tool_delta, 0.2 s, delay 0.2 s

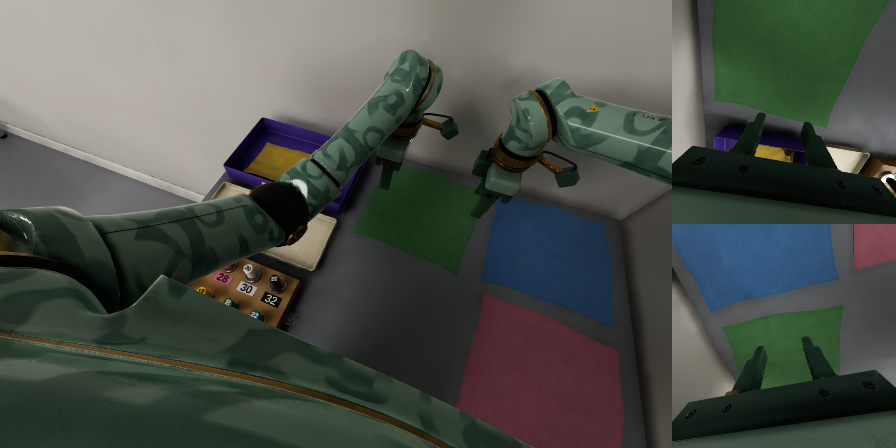R 292 473 340, 1 100 0, -39 1 -92, 50. L 115 474 414, -1 100 -1, -39 -1 -92, 51. Base. Camera 578, 0 86 52, 100 0 0

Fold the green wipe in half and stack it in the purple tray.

R500499519500500502500 L499494519500500502500 B500500500
